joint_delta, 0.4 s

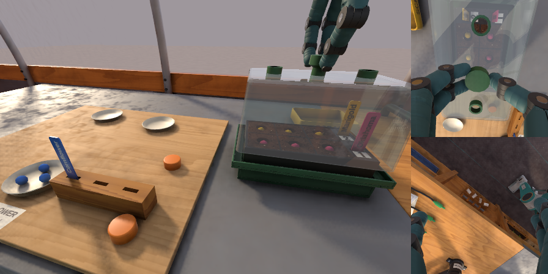R joints -49 68 86 126 -76 109 53, 166 -523 224, 0 0 -100, -71 70 0, 126, tips 0 -75 146, 12 74 147, -12 74 147. L joints 114 30 -74 78 -82 93 -101, 499 -39 185, 0 1 -100, -99 -10 0, 20, tips 0 19 145, 12 -19 146, -12 -19 146. Torso joints 442. Base. Head 18 29. Camera 191 28 208, 83 27 -48, 31 -95 0

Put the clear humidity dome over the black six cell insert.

Rt500500500i500500500m500500500 L494499497503495494502485t500480491i500516494m500515494 B500500500 E500500
